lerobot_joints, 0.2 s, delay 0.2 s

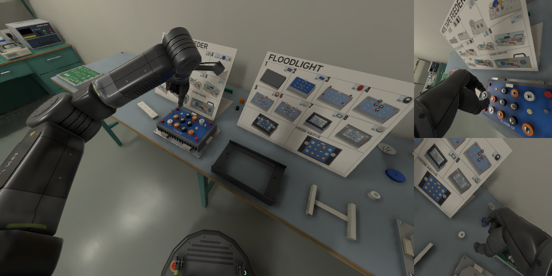R joints 64 128 -58 129 -93 49 -142, 303 -512 122, 0 0 -100, 92 -39 -1, 27, tips 15 17 124, 15 76 126, 7 43 74, -10 41 66, -21 39 60. L joints 95 24 -70 91 48 -110 62, 578 140 141, -9 22 -97, -97 -24 4, 7, tips 15 -32 124, 16 -64 125, 7 -45 63, -10 -43 56, -22 -42 51. Torso joints 195. Base. Head 4 42. Camera 146 4 454, 64 5 -77, 7 -100 -1
{"right_j1.pos": 63.8, "right_j2.pos": 128.2, "right_j3.pos": -57.7, "right_j4.pos": 128.8, "right_j5.pos": -93.4, "right_j6.pos": 48.9, "right_j7.pos": -142.1, "right_grip.pos": 29, "right_thumb_x.pos": 15.0, "right_thumb_y.pos": 17.3, "right_thumb_z.pos": 124.3, "right_index_x.pos": 14.6, "right_index_y.pos": 76.0, "right_index_z.pos": 125.8, "right_middle_x.pos": 6.6, "right_middle_y.pos": 43.4, "right_middle_z.pos": 73.8, "right_ring_x.pos": -9.7, "right_ring_y.pos": 40.8, "right_ring_z.pos": 66.2, "right_little_x.pos": -21.0, "right_little_y.pos": 39.3, "right_little_z.pos": 59.6, "left_j1.pos": 95.4, "left_j2.pos": 24.4, "left_j3.pos": -69.6, "left_j4.pos": 91.4, "left_j5.pos": 48.2, "left_j6.pos": -110.2, "left_j7.pos": 61.6, "left_grip.pos": 7, "left_thumb_x.pos": 14.7, "left_thumb_y.pos": -32.4, "left_thumb_z.pos": 124.0, "left_index_x.pos": 15.6, "left_index_y.pos": -63.8, "left_index_z.pos": 124.9, "left_middle_x.pos": 6.9, "left_middle_y.pos": -44.6, "left_middle_z.pos": 62.6, "left_ring_x.pos": -9.8, "left_ring_y.pos": -42.9, "left_ring_z.pos": 55.5, "left_little_x.pos": -21.9, "left_little_y.pos": -41.9, "left_little_z.pos": 50.6, "t1.pos": 195.2, "forward.pos": 0.0, "left.pos": 0.0, "turn_left.pos": 0.0, "pan.pos": 4.1, "tilt.pos": 41.9}

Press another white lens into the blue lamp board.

{"right_j1.pos": 63.7, "right_j2.pos": 128.2, "right_j3.pos": -57.8, "right_j4.pos": 128.8, "right_j5.pos": -93.5, "right_j6.pos": 48.9, "right_j7.pos": -142.0, "right_grip.pos": 29, "right_thumb_x.pos": 15.0, "right_thumb_y.pos": 17.3, "right_thumb_z.pos": 124.3, "right_index_x.pos": 14.6, "right_index_y.pos": 76.1, "right_index_z.pos": 125.9, "right_middle_x.pos": 6.5, "right_middle_y.pos": 43.6, "right_middle_z.pos": 73.6, "right_ring_x.pos": -9.8, "right_ring_y.pos": 40.8, "right_ring_z.pos": 65.7, "right_little_x.pos": -20.7, "right_little_y.pos": 39.3, "right_little_z.pos": 59.5, "left_j1.pos": 93.3, "left_j2.pos": 23.0, "left_j3.pos": -75.1, "left_j4.pos": 84.5, "left_j5.pos": 44.2, "left_j6.pos": -104.4, "left_j7.pos": 62.3, "left_grip.pos": 0, "left_thumb_x.pos": 16.1, "left_thumb_y.pos": -42.2, "left_thumb_z.pos": 120.4, "left_index_x.pos": 17.1, "left_index_y.pos": -52.9, "left_index_z.pos": 121.9, "left_middle_x.pos": 6.9, "left_middle_y.pos": -44.6, "left_middle_z.pos": 62.5, "left_ring_x.pos": -9.9, "left_ring_y.pos": -43.1, "left_ring_z.pos": 55.2, "left_little_x.pos": -21.6, "left_little_y.pos": -41.9, "left_little_z.pos": 50.6, "t1.pos": 195.7, "forward.pos": 0.0, "left.pos": 0.0, "turn_left.pos": 0.0, "pan.pos": 4.1, "tilt.pos": 41.9}
